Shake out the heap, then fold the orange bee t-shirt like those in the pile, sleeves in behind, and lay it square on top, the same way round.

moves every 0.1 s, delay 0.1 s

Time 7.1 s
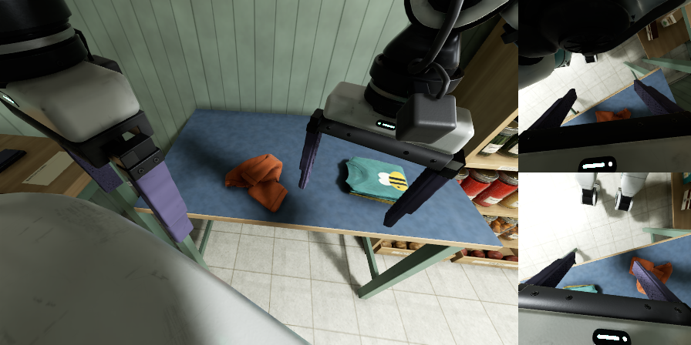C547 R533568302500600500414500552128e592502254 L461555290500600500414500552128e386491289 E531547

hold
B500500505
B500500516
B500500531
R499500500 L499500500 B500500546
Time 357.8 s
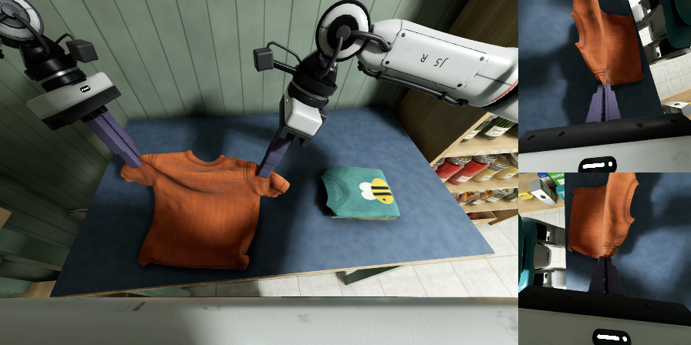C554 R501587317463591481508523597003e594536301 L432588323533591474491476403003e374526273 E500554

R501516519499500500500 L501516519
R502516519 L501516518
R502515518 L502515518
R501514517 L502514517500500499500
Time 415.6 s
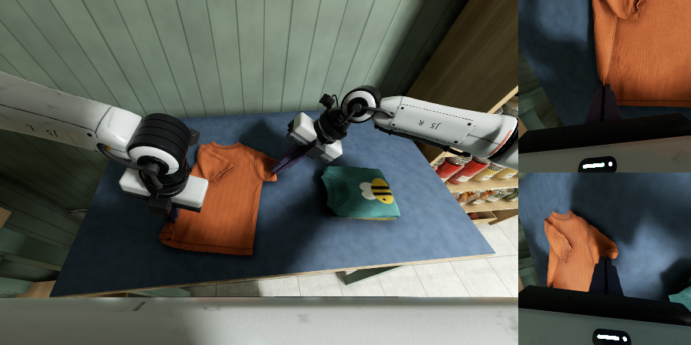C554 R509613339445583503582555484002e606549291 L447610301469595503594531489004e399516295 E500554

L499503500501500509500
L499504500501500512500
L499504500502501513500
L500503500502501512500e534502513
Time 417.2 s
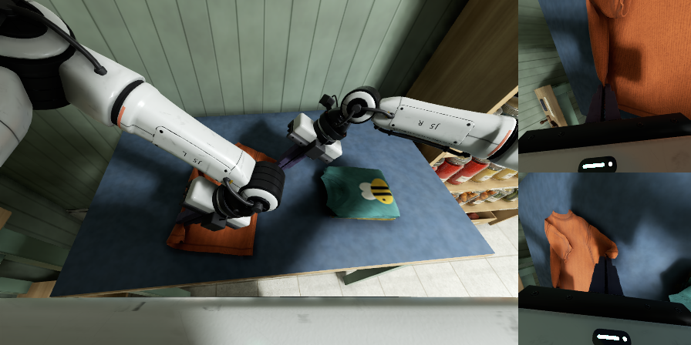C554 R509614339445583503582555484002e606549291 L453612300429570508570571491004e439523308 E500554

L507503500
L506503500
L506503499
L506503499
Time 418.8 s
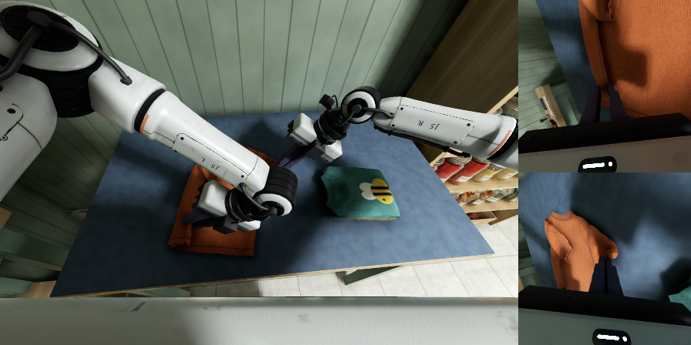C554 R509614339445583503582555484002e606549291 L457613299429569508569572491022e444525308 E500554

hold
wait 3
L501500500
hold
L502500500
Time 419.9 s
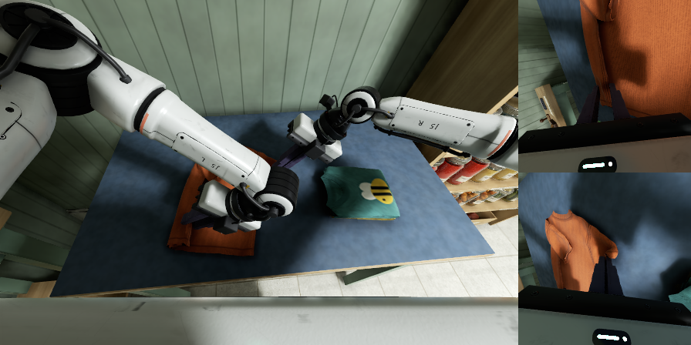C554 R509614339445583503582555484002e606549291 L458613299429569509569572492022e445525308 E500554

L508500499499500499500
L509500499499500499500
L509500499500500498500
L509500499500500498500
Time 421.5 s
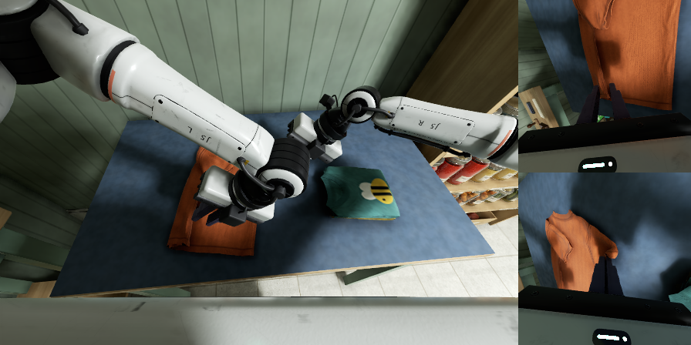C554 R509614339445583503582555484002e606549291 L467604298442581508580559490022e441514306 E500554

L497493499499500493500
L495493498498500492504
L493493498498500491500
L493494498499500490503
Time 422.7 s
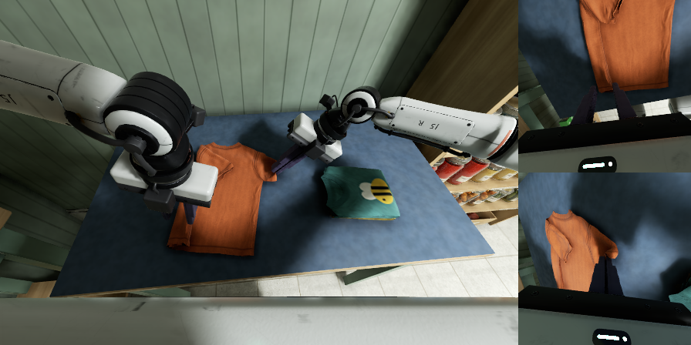C554 R509614339444583503582555484002e606549291 L457596296479598503597521488035e399510294 E500554

L493497498499500494500
L494498498499500495500
L496499499
L497499500500500498500
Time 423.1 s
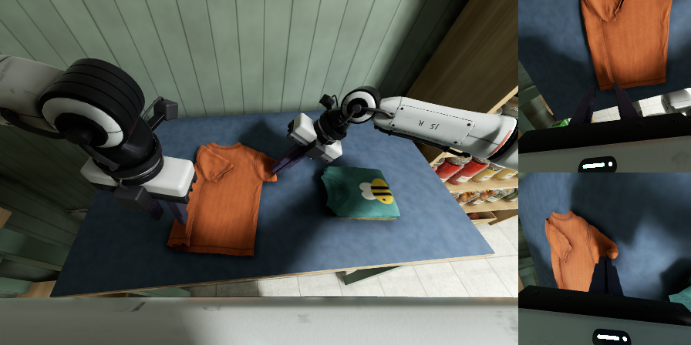C554 R509614339444583503582555484002e606549291 L454594295490599502599510488039e387512286 E500554

hold
hold
hold
L503501499
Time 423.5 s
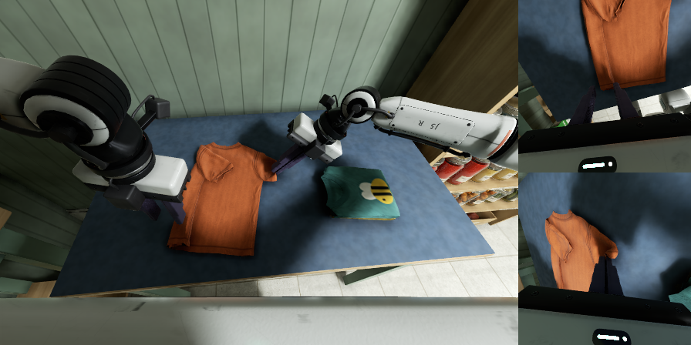C554 R509614339445583503582555484002e606549291 L453594295492600502599509488039e386513284 E500554

L506501499499500499500
L511502499
L515503498500500499500
L520504497500500498500
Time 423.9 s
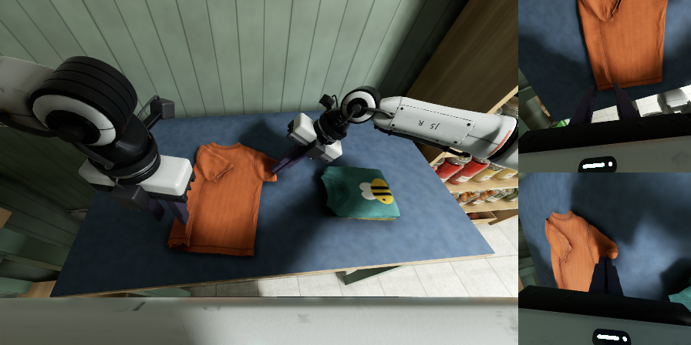C554 R509614339445583503582555484002e606549291 L456594294492600501599508488039e388513286 E500554

L523505497e519497514
L526505497499500498500e521496515
L528505497499500497500
L530507497500500497500
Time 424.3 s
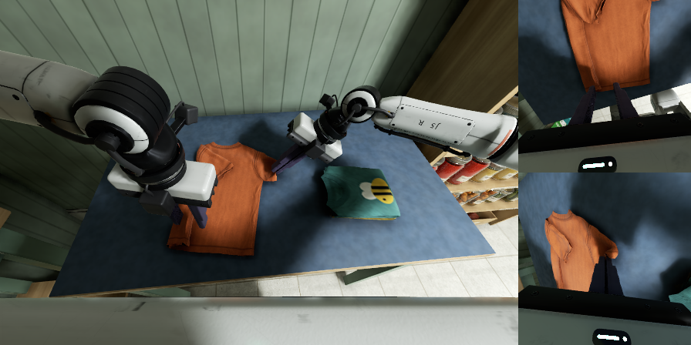C554 R509613339445583503582555484002e606549291 L466596293495600500599505488039e396511292 E500554

L531508497500500497503
L530507496500500497500
L529507497500500497500
L528508497499500497500
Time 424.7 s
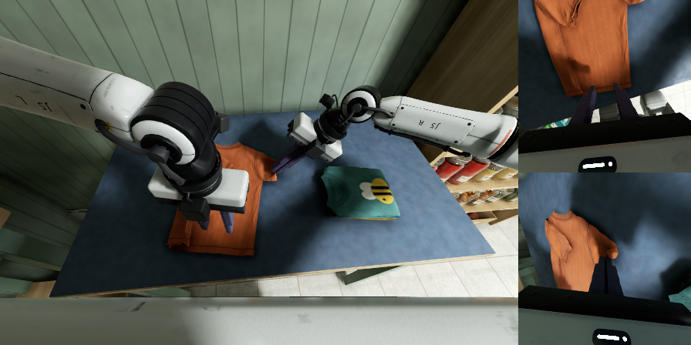C554 R509613339445583503582555484002e606549291 L479599292499600500599501488039e407513299 E500554

L526509497
L522509497500500498500
L519508498500500498500
L514508499500500498500
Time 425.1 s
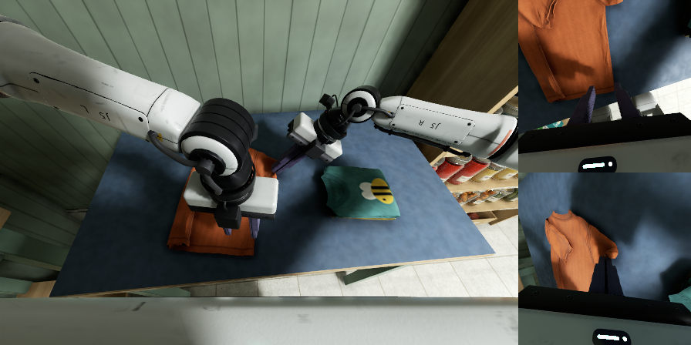C554 R509613339445583503582555484002e606549291 L490603290502600499599498488042e418516304 E500554

L509509499
L505510499
L503512499500500500500
L502514500500500501500
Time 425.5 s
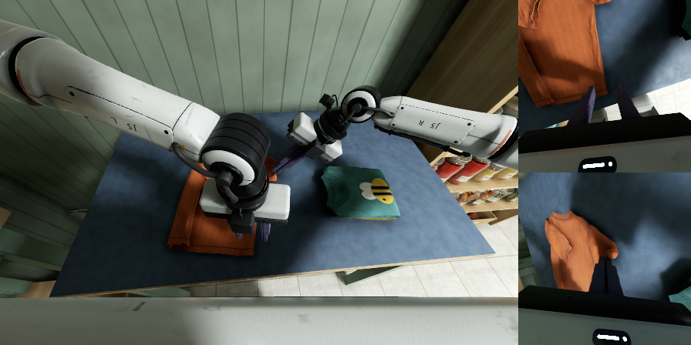C554 R509613339445583503582555484002e606549291 L495607290503600499599497488042e422519306 E500554

L501515500e508505502
L501514500500500501500
L501513500500500502500
L501510500
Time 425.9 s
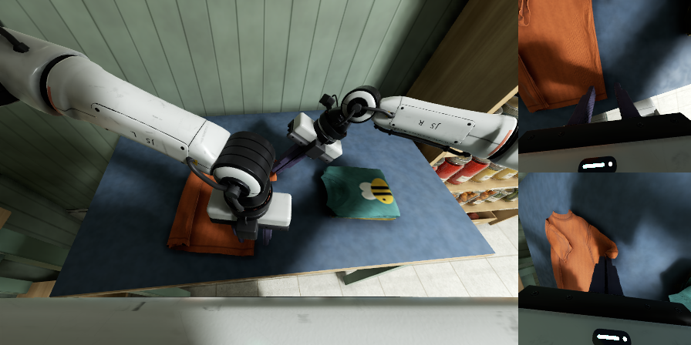C554 R509613339445583503582555484002e606549291 L496614290502600499599498488042e425522307 E500554

L500507500
hold
hold
hold
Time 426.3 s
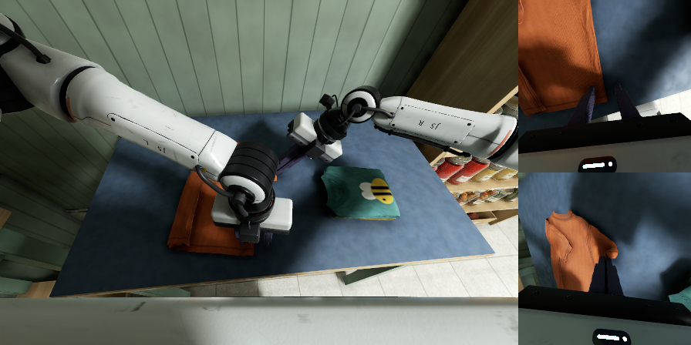C554 R509613339445583503582555484002e606549291 L496617290500600499599500488042e427524307 E500554

hold
L500501500
L500502500
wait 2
L501501500
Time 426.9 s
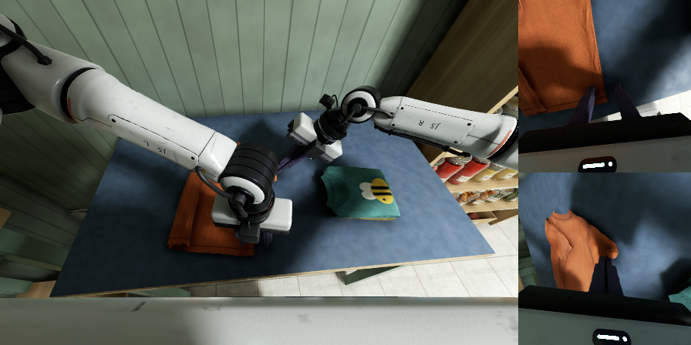C554 R509613339445583503582555484002e606549291 L496617290500600499599500488042e427524307 E500554

L500502500501500500494
L498502500
L498500500500500500489
L498500500
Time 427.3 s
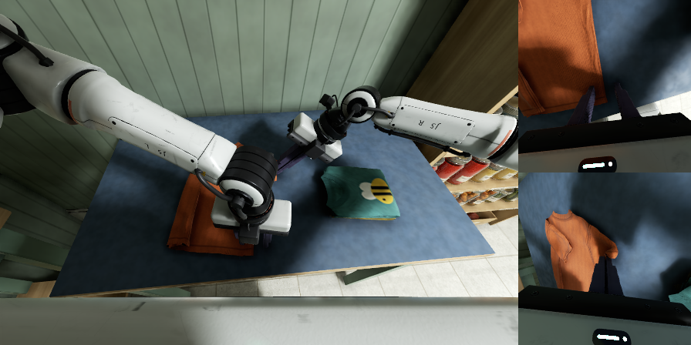C554 R509613339445583503582555484002e606549291 L495618290500600500599500488042e427524307 E500554

L498500501500500500484
L497500500
L497501500500500500495
hold
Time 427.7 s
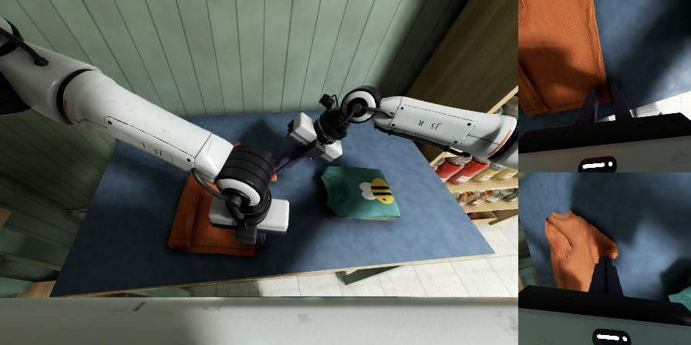C554 R509613339445583503582555484002e606549291 L494618290500600500599500488021e426524307 E500554

L498501500500500500492
L497502501
L498502501500500500496
L498502500
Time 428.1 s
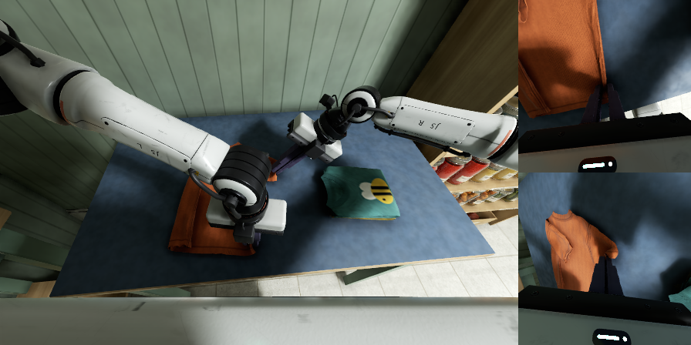C554 R509613339445583503582555484002e606549291 L493618290500600500599500488009e425524307 E500554

L498502500500500500497
L497502500
L497502501
L497502501
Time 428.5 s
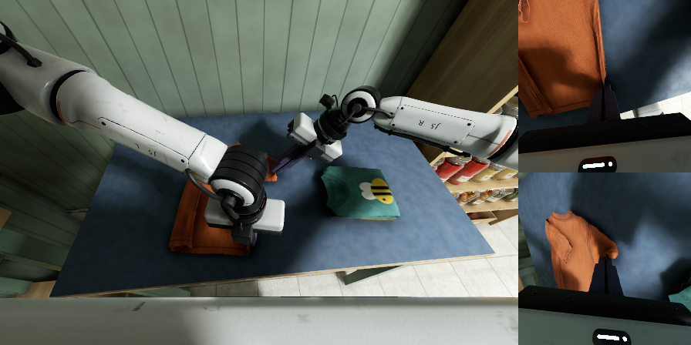C554 R509613339445583503582555484002e606549291 L493618290500600500599500488003e424524307 E500554

L497502500
L498503500
hold
L499502500
hold
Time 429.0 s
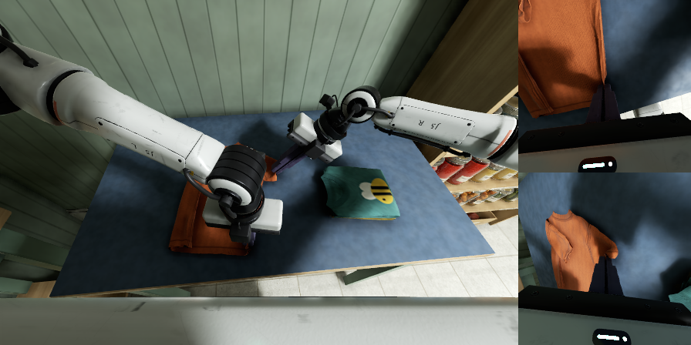C554 R509613339445583503582555484002e606549291 L492618290500600500599500488003e423524307 E500554

hold
L499503500
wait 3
R498494501502500498500 L499500500
R496487501503500496500 L499498500500500499500
R494484501502499493500 L499496500500500497500
R493485501501499491500 L499494500501500496500
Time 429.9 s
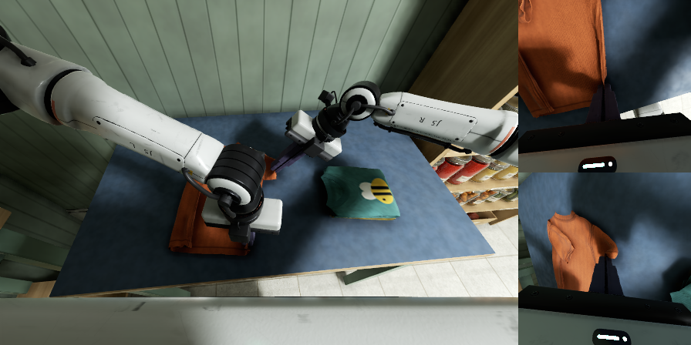C554 R508611339447585506583553485002e605547292 L492618290501600500599499488003e423524306 E500554

R491486501500499491500 L499493501501500496500
R489486501499498491500 L498493500500500496500
R487486502499498490500 L497493501501500495500
R485487502500499489500 L496493501501500495500
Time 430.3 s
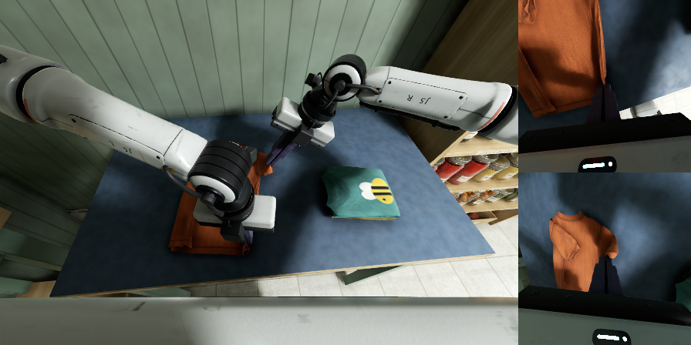C554 R505604339459591505590541487002e597541298 L491615290507600501599493488003e417523305 E500554

R483488502500498489500 L495493501501500495500
R482490502500498490500 L495493500500500495500
R481492502499498491500 L493494501500500495500
R480494503499498491500 L492495501500500494500
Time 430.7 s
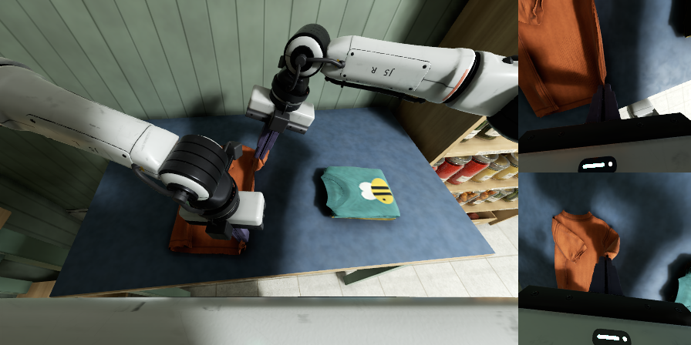C554 R497599340474596503596526489002e583534305 L489612291515599502598486488003e409522302 E500554

R479496503500498490500 L492496501500500493500
R479498502500498490500 L491497501499500492500
R479500503499498490500 L491499500498500491500
R480502503499498491500 L491499501499500491500
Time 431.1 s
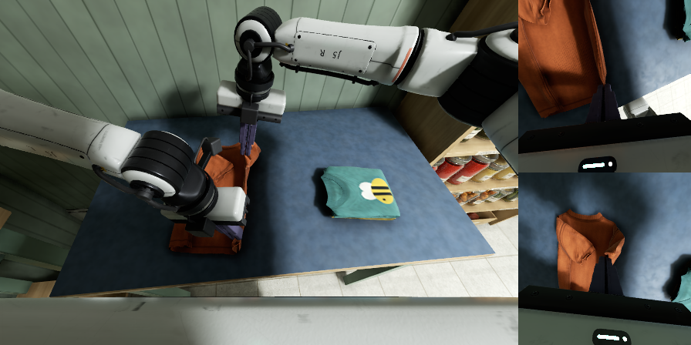C554 R488597341488599501599512492002e564529309 L486610291525597502596475488003e396524296 E500554

R481505502500498493500 L491500501499501491500
R482507502501499495500 L492501501499501492500
R482509502501499498500 L492502501499500492500
R484510502500498500500 L492502501499500492500
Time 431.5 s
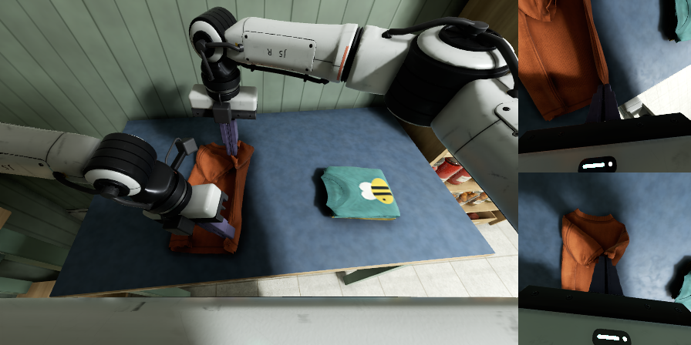C554 R480599342500600500600500494002e547529308 L482610291538592500592462488003e384528286 E500554

R486511502500498500500 L493503501499500492500
R487513502500498500500 L493504501499500493500
R488513502 L493504501499500493500
R490513502500499500500 L494504501499500493500
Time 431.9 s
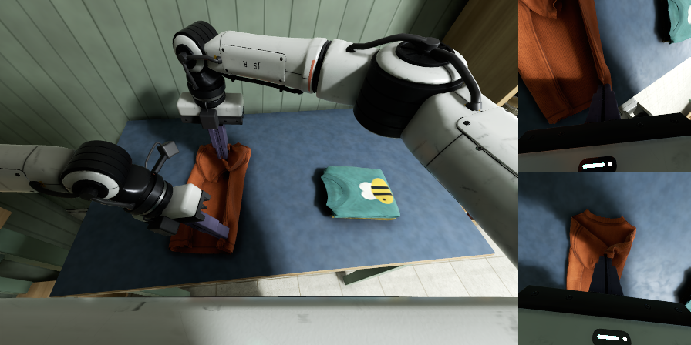C554 R473604343500600500600500497002e538532306 L478611292549587498587451488003e375532276 E500554

R492513501501498500500 L495505501499500494500
R494512501 L496505501500500495500
R496510501500499500500 L497504500500500495500
R497509500 L497503500499500496500
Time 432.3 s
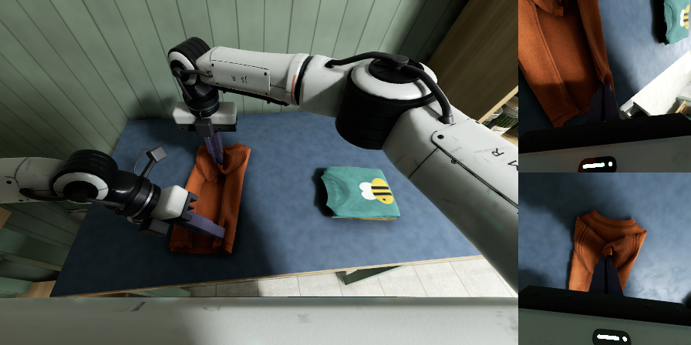C554 R469609344500600500600500499002e533535305 L476613292557582498581443489003e371535269 E500554

R497507500500499500500 L498503501499500497500
R498505500 L499502500500500498500
hold
R500501500 L500500500
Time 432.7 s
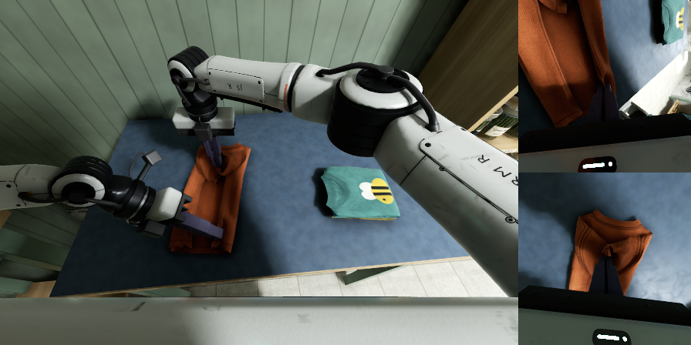C554 R468613344500600500600500500002e531537304 L475614292561579497578439489003e369536266 E500554

hold
hold
R500500500500500500510 L500500500500500501505
R500500500500500501513 L500500500500500502512e502495505
L501499500500500503500
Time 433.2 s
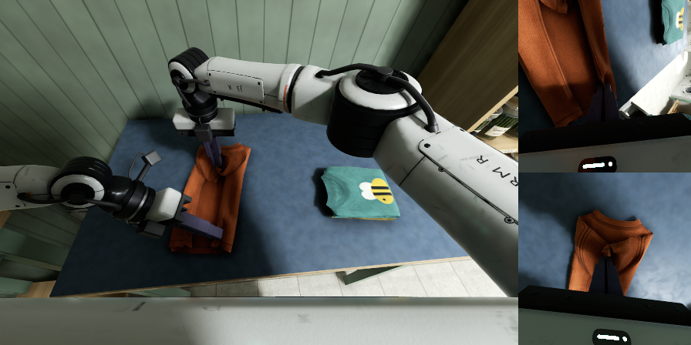C554 R468613344500600500600500500002e531537304 L475614292561579497579439489003e369536266 E500554

R500500500500500501516 L501498500501500504513
L500499500501500505500
R500500500500500501500 L499500500501500506500
R498500500500500502500 L498500500501500506500
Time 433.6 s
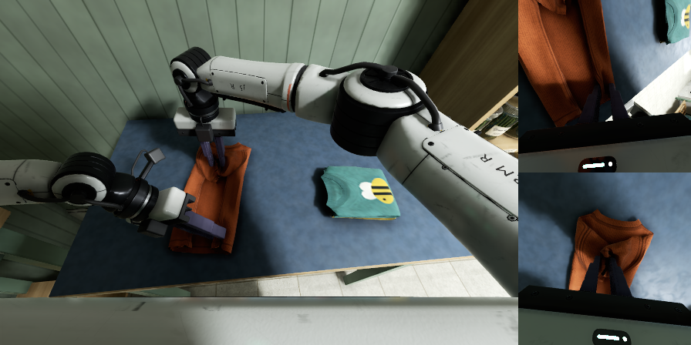C554 R468613344499600500600501500020e533537304 L475614292556583498582444489020e371534269 E500554

R496500500500500502500 L497500500501500506500
R494500501500500502500 L495500501501500507500
R492501501500500503500 L494501501501500507500
R490501502501500504500 L493501501501500508500
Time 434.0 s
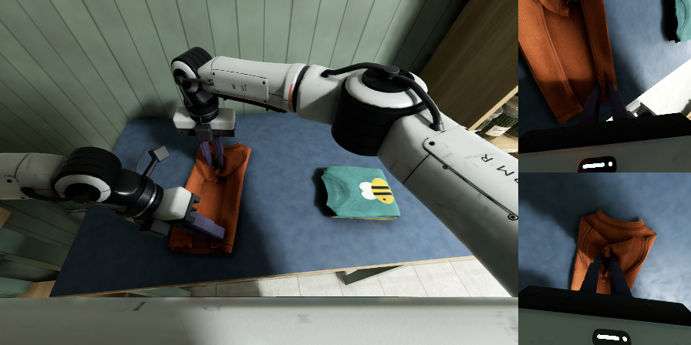C554 R466613344496600500600504500020e533538304 L474614292547588499587453488020e373532273 E500554

R488500502501500504500 L492501501501500508500
R487499501501500504500 L491501501501500508500
R487500501501500505500 L491501501501499508500
R489500502500500504500 L492500501501499508500
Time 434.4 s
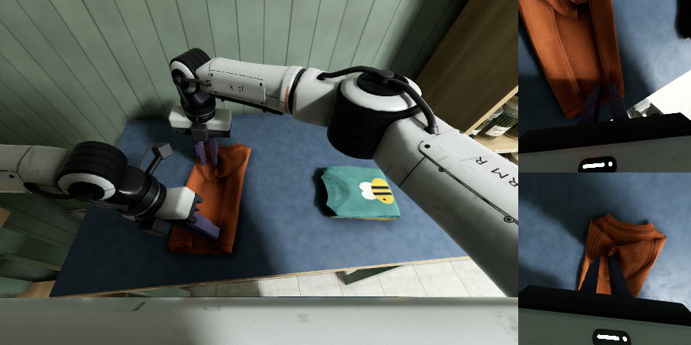C554 R461613344490599501599510500020e532538304 L470614293537593501592464487020e376530276 E500554

R491500502500500504500 L493500501501500507500
R493500501501500504500 L494500501500500505500
R496499501501500503500 L495500500500500504500
R497495500500500502500 L497495500500500503500
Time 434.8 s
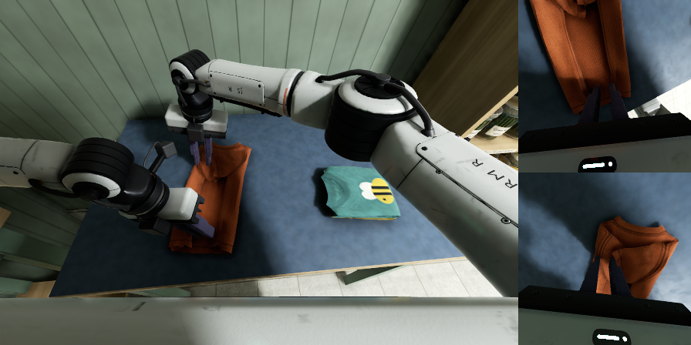C554 R457613345484599502599516500020e532539304 L467614293527596502596473488020e378528279 E500554

R499489500500500502500 L498490500499500503500
R500483500 L499483500e503487501
R500479500500500502500 L499479500500500502500
R500479500 L498479500
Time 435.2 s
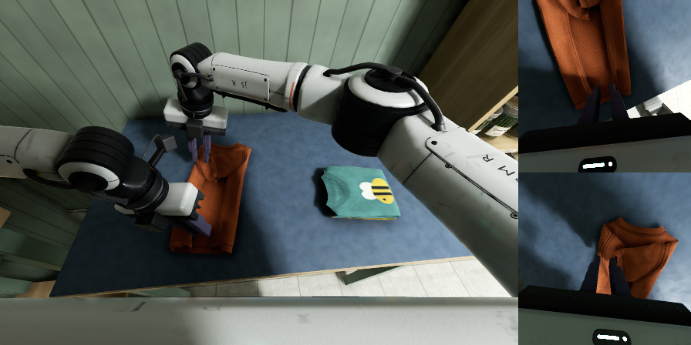C554 R457608345481598502598519500020e534537304 L466610293523597501597477488020e379524280 E500554

R501482500500500501500 L498482501499501501500
R503487500500499501500 L496485502
R507491501500498500503 L492489503499501500504
R513493502501496500500 L487490506500503500500
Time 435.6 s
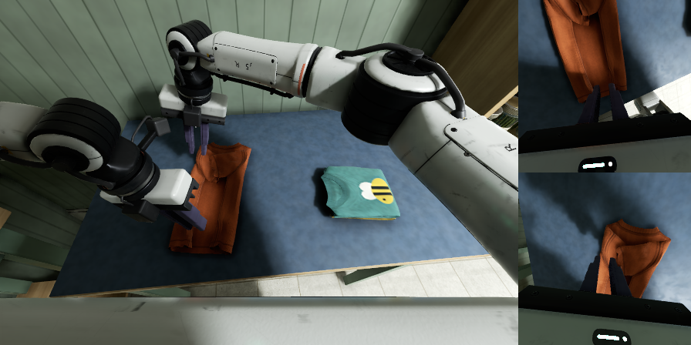C554 R457601345479598502598521501020e536534306 L465602294521598501597479487020e378520279 E500554

R517494502502494501506 L482491508500505501507
R522494503502493500500 L479491510500505501500
R525494504501491500504 L476492512501506500510
R527495504501490500500 L473492513501507500500
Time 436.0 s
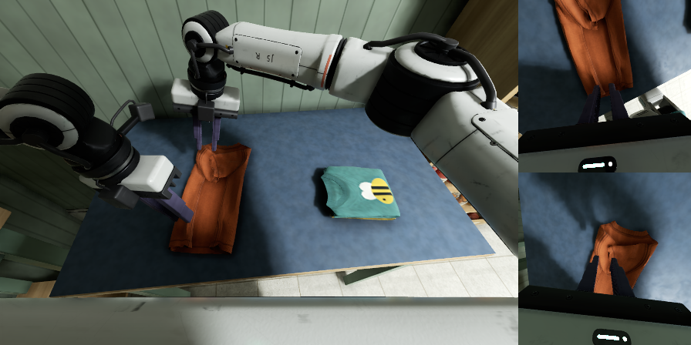C554 R465598346478598503597521509026e545532308 L457597297521598499596479481020e373521272 E500554

R529496504502490500504 L471493513501507500514
R529496504502490500500 L471493513501507501500
R529496504502490500503 L471494513501507501503
R528496503502491500500 L472495513501507500500e495501487
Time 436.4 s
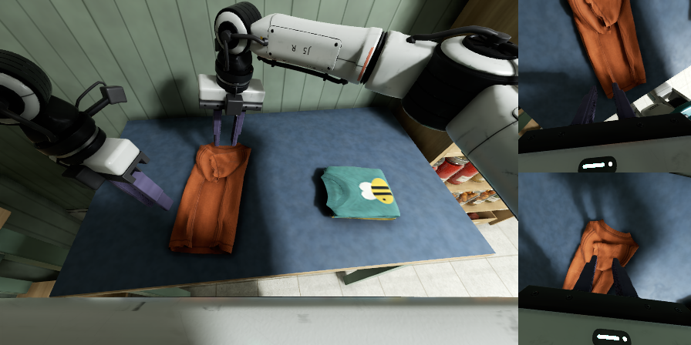C554 R477596348477597503594521525034e557531309 L445594303521598499593479471034e368523262 E500554

R526497503502491499500 L474495512500507500500
R522498503501492499500 L478496511501506501500
R519499503501494500503 L482498509501505501503
R514499502501496500500 L487498506500503500500
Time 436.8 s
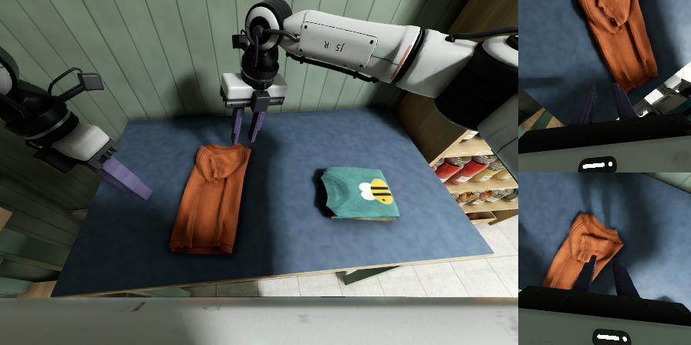C554 R488595350478597503590520538037e568531309 L434592308521598497590480461037e366524257 E500554

R508499501500497500500 L492498504500502500500
R503499500
R501500500 L499500501
L500500500
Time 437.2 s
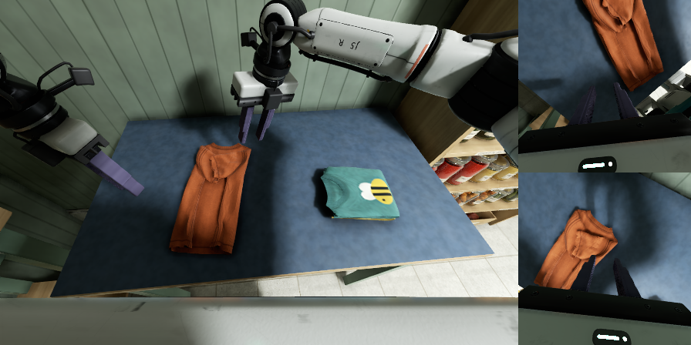C554 R493594350477597502588520543040e571531308 L430592310521598497588480458040e365525256 E500554

hold
hold
R500500500501499500500 L500500501
R500500501501498500500 L501500503501502500500
R500500501501497500500 L502501506501504500500
